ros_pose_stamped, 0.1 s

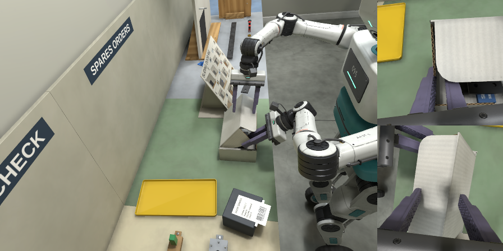R 507 -6 195, 7 21 -97, 100 0 8, 70. L 498 103 111, 77 2 -64, 7 -100 5, 15. Base. Camera 499 795 891, 23 -69 -69, -97 -18 -14
right_pose: {position: {x: 0.5071, y: -0.0062, z: 0.1953}, orientation: {x: -0.701, y: -0.704, z: -0.102, w: 0.048}}
right_gripper: {position: 0.0697}
left_pose: {position: {x: 0.4977, y: 0.1030, z: 0.1108}, orientation: {x: 0.906, y: 0.042, z: 0.422, w: 0.010}}
left_gripper: {position: 0.0151}
base: {forward: 0.0000, left: 0.0000, turn_left: 0.000}

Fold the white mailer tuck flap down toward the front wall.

right_pose: {position: {x: 0.5090, y: -0.0066, z: 0.1933}, orientation: {x: -0.701, y: -0.705, z: -0.102, w: 0.047}}
left_pose: {position: {x: 0.4966, y: 0.1022, z: 0.1098}, orientation: {x: 0.906, y: 0.042, z: 0.420, w: 0.009}}
left_gripper: {position: 0.0150}
